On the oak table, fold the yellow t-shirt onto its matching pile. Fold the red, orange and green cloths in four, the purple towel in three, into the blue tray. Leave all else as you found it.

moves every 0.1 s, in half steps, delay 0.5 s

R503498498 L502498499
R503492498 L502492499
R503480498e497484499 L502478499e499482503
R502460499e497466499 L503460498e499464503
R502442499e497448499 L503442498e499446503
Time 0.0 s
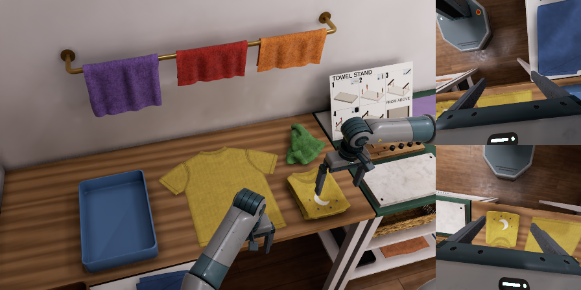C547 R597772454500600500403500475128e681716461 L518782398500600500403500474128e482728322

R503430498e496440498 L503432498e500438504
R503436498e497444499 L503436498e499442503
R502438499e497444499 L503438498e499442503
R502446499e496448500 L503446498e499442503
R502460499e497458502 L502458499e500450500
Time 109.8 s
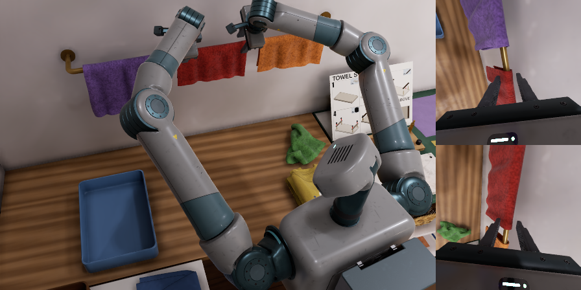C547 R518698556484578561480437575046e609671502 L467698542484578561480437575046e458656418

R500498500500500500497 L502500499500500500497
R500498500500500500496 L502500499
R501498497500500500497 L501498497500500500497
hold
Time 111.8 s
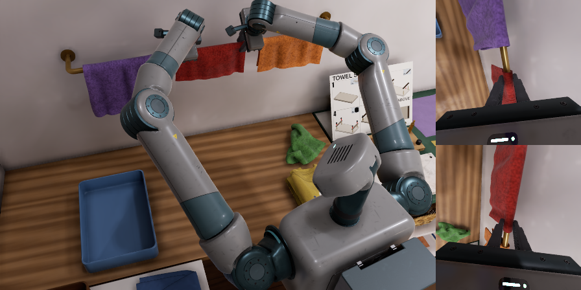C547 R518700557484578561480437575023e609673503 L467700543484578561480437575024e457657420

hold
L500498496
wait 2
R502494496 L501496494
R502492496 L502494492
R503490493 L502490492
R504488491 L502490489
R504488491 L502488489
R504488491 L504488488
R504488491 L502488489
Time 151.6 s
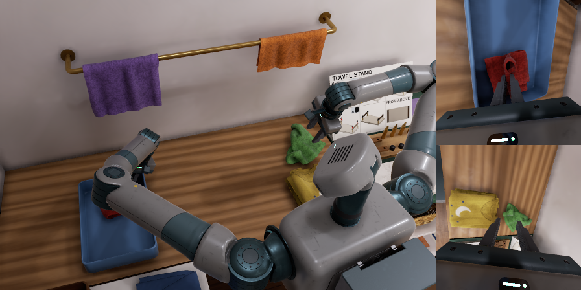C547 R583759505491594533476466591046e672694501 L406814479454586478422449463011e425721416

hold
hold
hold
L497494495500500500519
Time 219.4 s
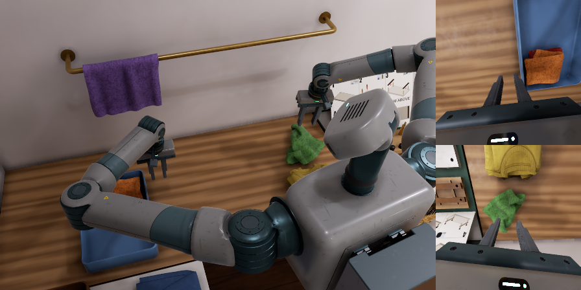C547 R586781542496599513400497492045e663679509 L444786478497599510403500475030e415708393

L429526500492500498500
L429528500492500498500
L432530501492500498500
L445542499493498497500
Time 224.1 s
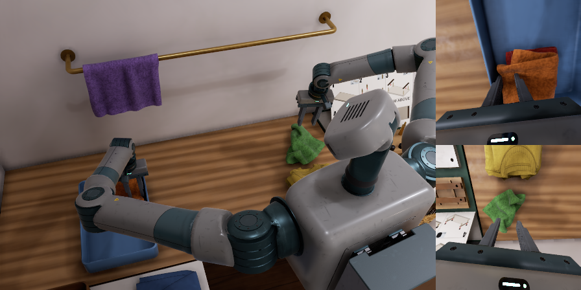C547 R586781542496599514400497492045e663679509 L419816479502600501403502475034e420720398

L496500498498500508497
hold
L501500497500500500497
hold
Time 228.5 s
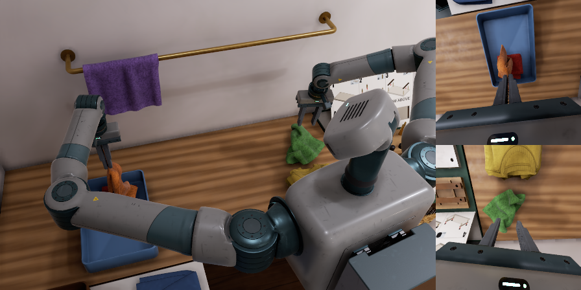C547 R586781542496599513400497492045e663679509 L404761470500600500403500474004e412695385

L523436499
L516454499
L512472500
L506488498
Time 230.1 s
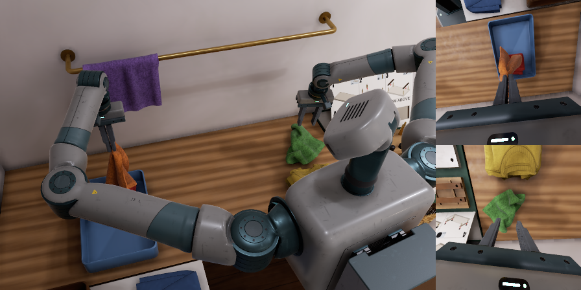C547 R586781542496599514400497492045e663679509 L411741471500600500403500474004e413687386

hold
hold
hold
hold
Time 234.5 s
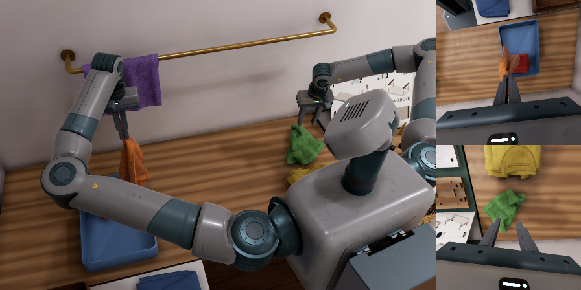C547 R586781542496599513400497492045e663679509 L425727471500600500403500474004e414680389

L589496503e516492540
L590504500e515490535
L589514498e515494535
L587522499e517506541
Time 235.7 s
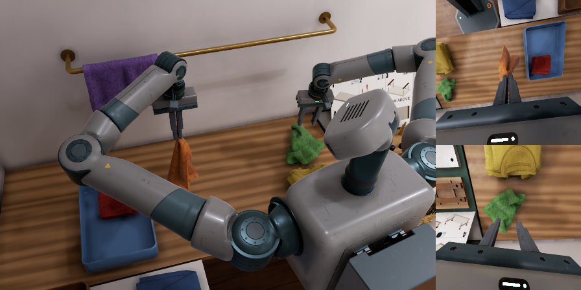C547 R586781542496599513400497492045e663679509 L467730473500600500403499474004e420678404

L582524498
L560518498
hold
hold
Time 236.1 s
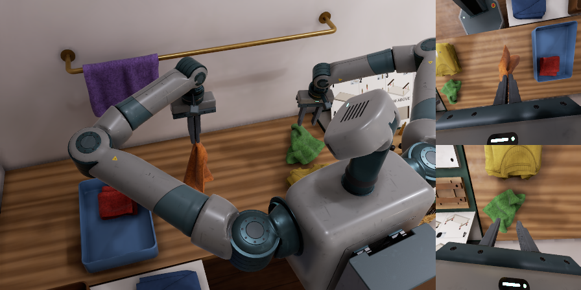C547 R586781542496599513400497492045e663679509 L481735473500600500403500474004e423679411

hold
hold
hold
hold
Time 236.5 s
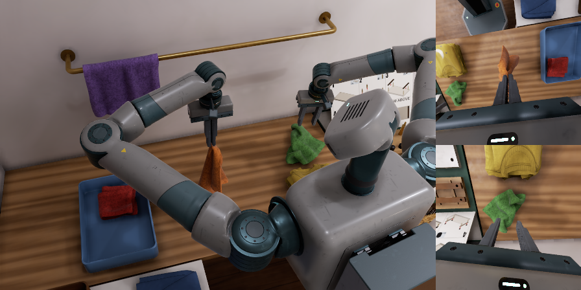C547 R586781542496599513400497492045e663679509 L492738474500600500403500474004e428681419

hold
hold
hold
hold
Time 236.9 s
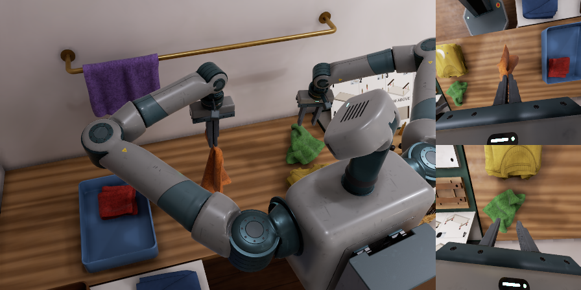C547 R586781542496599514400497492045e663679509 L493739473500600500403500474004e428681420

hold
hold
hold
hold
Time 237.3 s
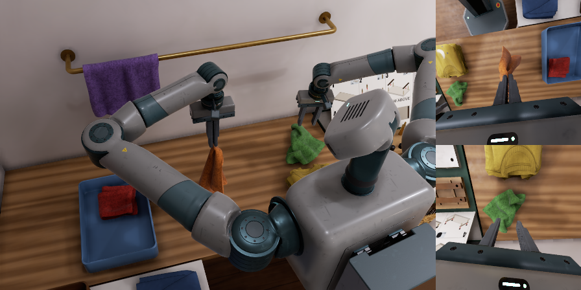C547 R586781542496599513400497492045e663679509 L493739474500600500403500474004e428681420

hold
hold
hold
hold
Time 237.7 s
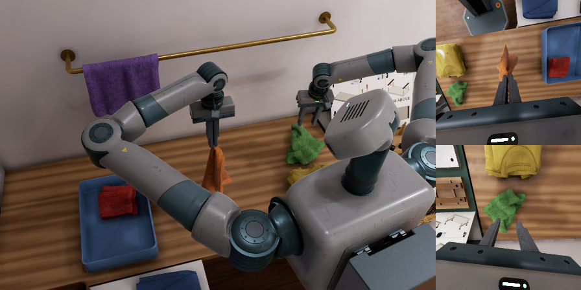C547 R586781542496599513400497492045e663679509 L493739474500600500403500474004e428681420

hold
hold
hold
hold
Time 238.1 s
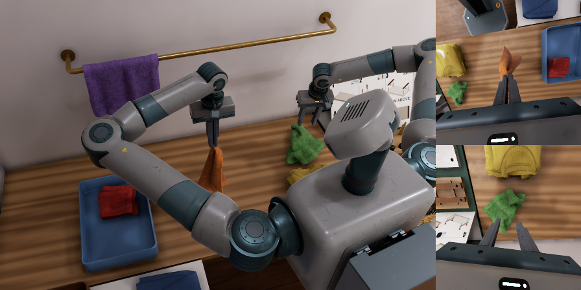C547 R586781542496599513400497492045e663679509 L493739474500600500403500474004e428681420

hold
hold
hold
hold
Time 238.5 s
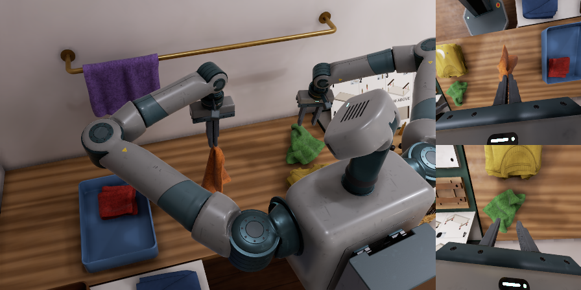C547 R586781542496599513400497492045e663679509 L493739474500600500403500474004e428681420

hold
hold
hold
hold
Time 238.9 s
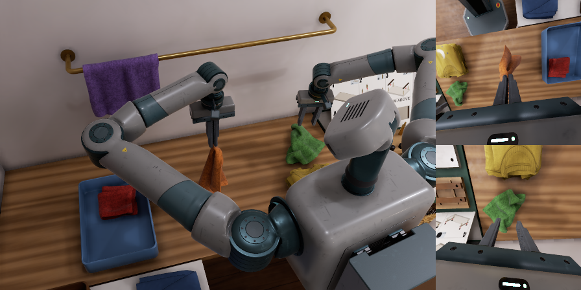C547 R586781542496599513400497492045e663679509 L493739474500600500403500474004e428681420

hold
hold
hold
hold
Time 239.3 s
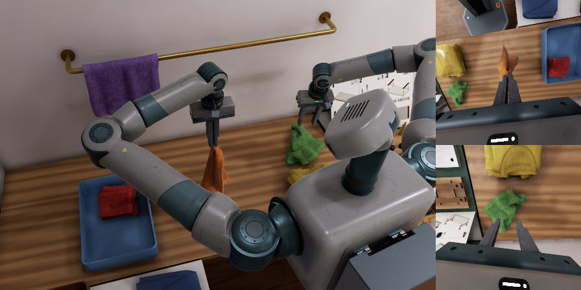C547 R586781542496599513400497492045e663679509 L493739474500600500403500474004e428681420

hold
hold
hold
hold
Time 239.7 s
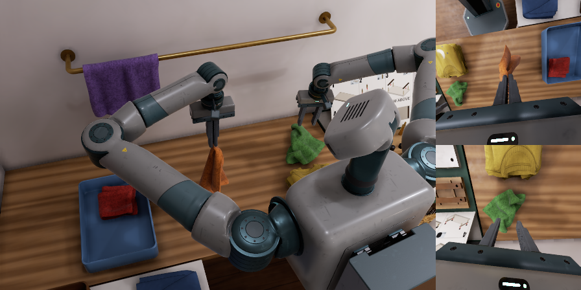C547 R586781542496599513400497492045e663679509 L493739474500600500403500474004e428681420

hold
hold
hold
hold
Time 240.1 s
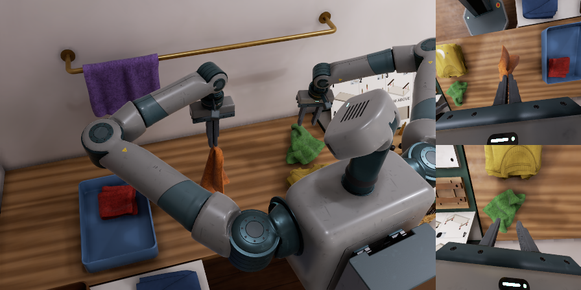C547 R586781542496599513400497492045e663679509 L493739474500600500403500474004e428681420

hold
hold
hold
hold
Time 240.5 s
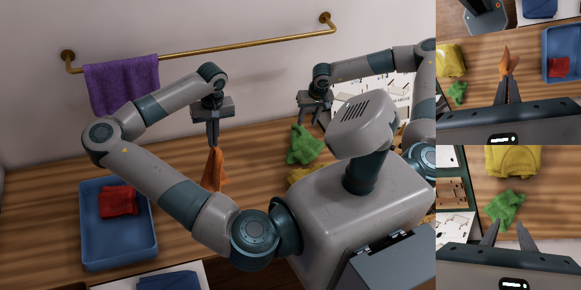C547 R586781542496599513400497492045e663679509 L493739474500600500403500474004e428681420

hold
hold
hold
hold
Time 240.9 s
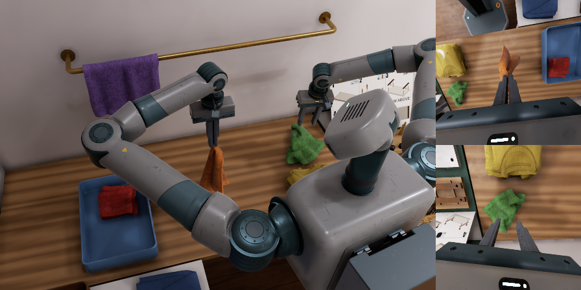C547 R586781542496599513400497492045e663679509 L493739474500600500403500474004e428681420

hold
L510498489500514500500
L518496479500528500500
L523496473500538500500
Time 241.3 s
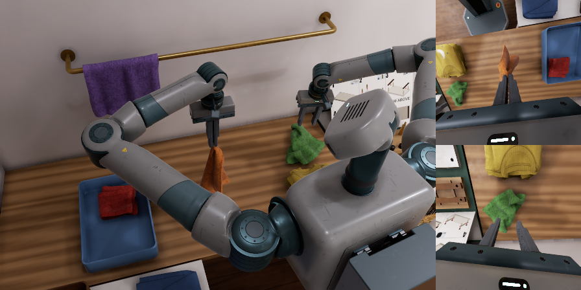C547 R586781542496599513400497492045e663679509 L493739474500600500403500474004e428681420

L527496471500542500500e503496505
L527496471500544500500
L527496468500544500500
L527496468499544498500
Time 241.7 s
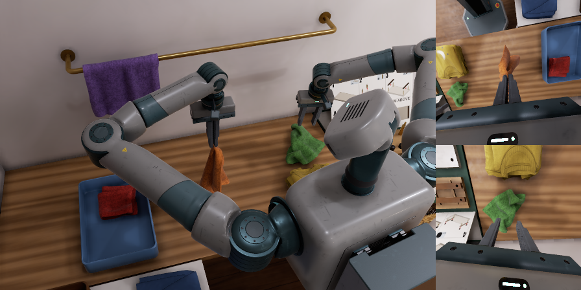C547 R586781542496599513400497492045e663679509 L494739473500600500403500478004e428681420

L527496468499544498500
L526496470500544500500
L527496468500544500500
L527496468500544500500
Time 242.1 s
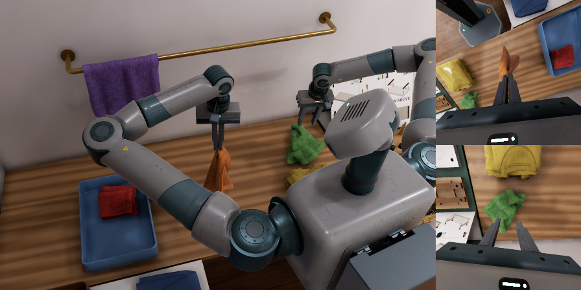C547 R586781542496599513400497492045e663679509 L498738469500600500400500500004e429681420

L527496468500544500500
L527496471500544500500
L525498472500544500500
L523502473500544500500
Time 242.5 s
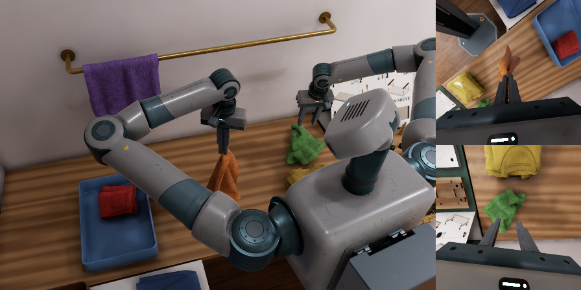C547 R586781542496599513400497492045e663679509 L502738464500600500403500524004e430681421

L522504474500544500500
L522506474500544500500
L522506474499544498500
L522506474499544498500
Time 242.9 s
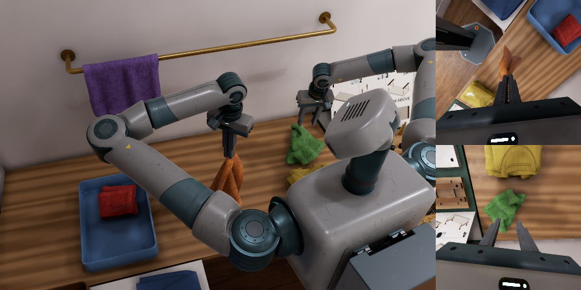C547 R586781542496599513400497492045e663679509 L507738460500600500411500547004e431681423

L520506476500544500500
L520506476500544500500
L520504476500544500500
L520504476500544500500
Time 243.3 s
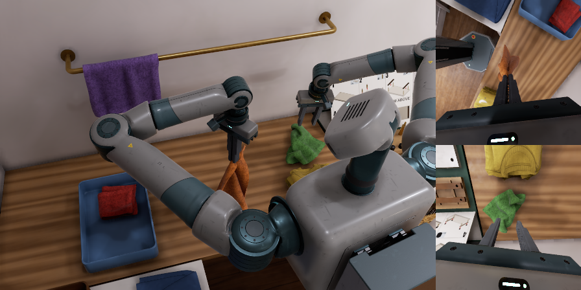C547 R586781542496599513400497492045e663679509 L510738456500600500425500566004e432682425

L520506476500544500500
L520506476500544500500
L520506476500542500500
L514504481500532500500
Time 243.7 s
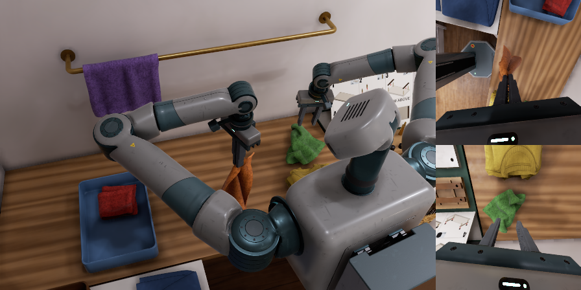C547 R586781542496599513400497492045e663679509 L514740453500600500443500582004e434683427

hold
hold
hold
L500498496
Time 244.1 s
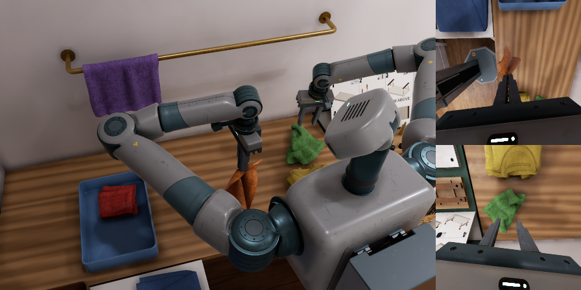C547 R586781542496599513400497492045e663679509 L517741449500600500464500593004e436685429

hold
hold
hold
hold
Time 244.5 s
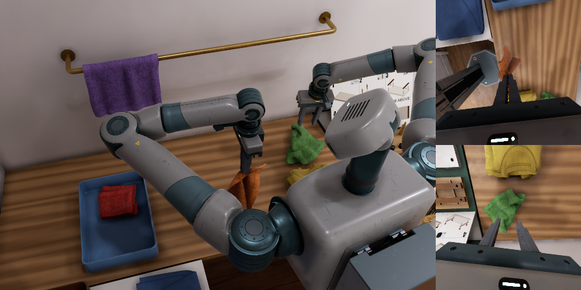C547 R586781542496599513400497492045e663679509 L518741448500600500474500597004e437686431

L498498497
hold
hold
L500498496
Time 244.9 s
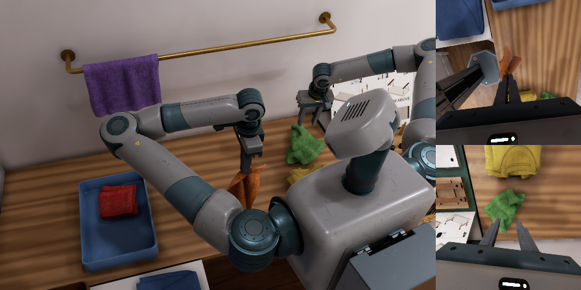C547 R586781542496599513400497492045e663679509 L518741448500600500475500597004e437686431

hold
hold
R495490489501514502500 L498516501
R489484479499528503500 L497532507
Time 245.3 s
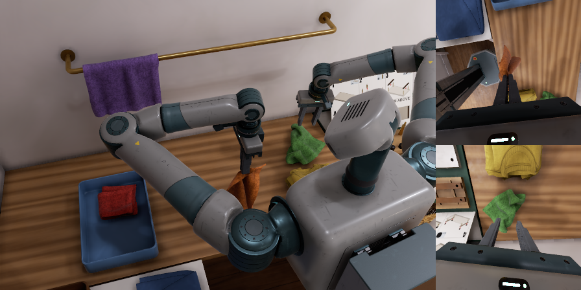C547 R586781542496599513400497492045e663679509 L518741448500600500475500597004e437686431

R485476472499540506500 L495546510
R484476470499544506500 L494548513
R484476470499544506500 L494550516
R485480472499540506500 L492550521
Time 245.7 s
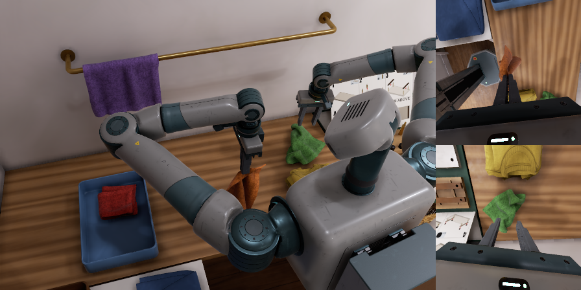C547 R586781542496599513400497492045e663679509 L518741448500600500475500597004e437685431

R486484478498534504500 L492550529
R488488481498528504500 L489550535499500498500
R488490484499524503500 L488548541
R489492486499522503500 L486548542
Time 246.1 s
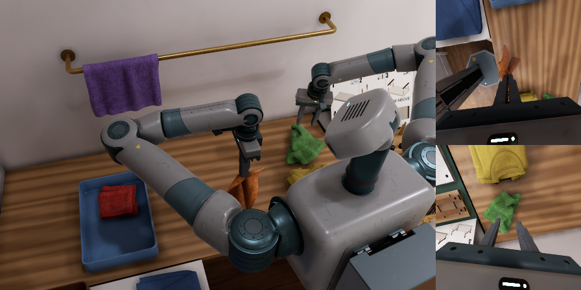C547 R584778539496599514401494513045e663678509 L517748450500600500475500597004e436690431

R489492486499522503500e486494504 L486548542500500500500
R490494485499522503500e488492503 L487548544500502500500
R490494485499522503500 L487548544497502499500
R490494485499522503500 L487548544e508524505
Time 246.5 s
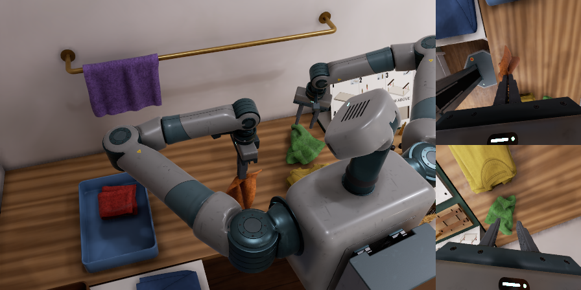C547 R582776535496599514405492531045e662677509 L516756455500600499474501597004e436697430

R489494486499520503500 L487546544
R489494486499520503500 L487548544500500500500
R489494486499520503500 L488548541
R489494486499522503500 L487548544499500498500
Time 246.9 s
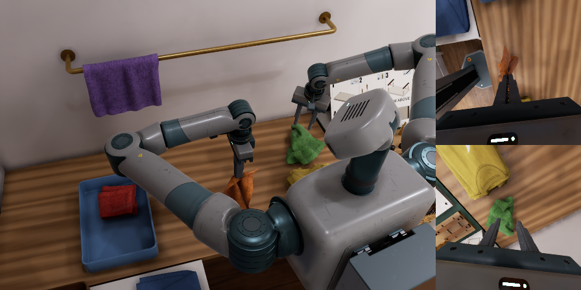C547 R580775533497599514410491543045e661676509 L514764462501600498475502597004e436702430

R489494486499522503500 L486548542
R490494485499522503500 L487548544497500499500
R489494486499522503500 L487546544
R490496488499522503500 L487546544497500499500
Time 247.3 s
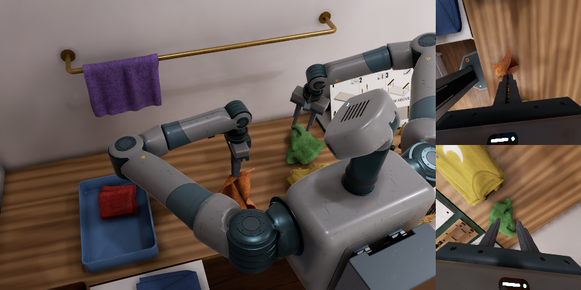C547 R579775532497599514416490553045e659676509 L512772469501600496475504597004e437706431

R489496490499522503500 L487546544497502499500
R489498490499522503500 L486544545497502499500
R486498490499522503500 L487544546497500499500
R486498490499522506500 L488544545497500499500
